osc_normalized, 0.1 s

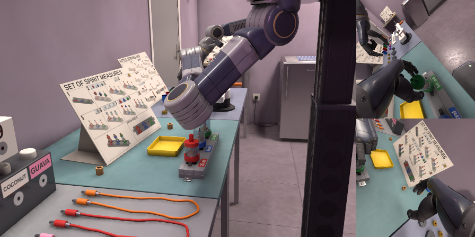R 392 -268 183, 0 0 -100, 82 57 0, 53, tips 15 13 124, 24 80 125, 6 81 125, -10 40 66, -22 39 59. L 301 -33 124, 0 0 -100, 2 100 0, 52, tips 15 -13 125, 24 -80 126, 6 -81 125, -10 -40 66, -22 -39 59. Base. Camera 98 1115 447, 24 -93 -28, -97 -24 -4

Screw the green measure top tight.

[0.000, 0.000, 0.000, 0.000, 0.000, 0.000, -0.10, 0.000, 0.000, 0.000, 0.000, 0.000, 0.000, 0.000, 0.000, 0.000, 0.000, 0.000, 0.000, 0.000, 0.000, 0.000, 0.001, -0.005, -0.002, 0.003, 0.003, 0.258, -0.09, 0.000, 0.000, 0.000, 0.000, 0.000, 0.000, 0.000, 0.000, 0.000, 0.000, 0.000, 0.000, 0.000, 0.000, 0.000, 0.000, 0.000, 0.000]
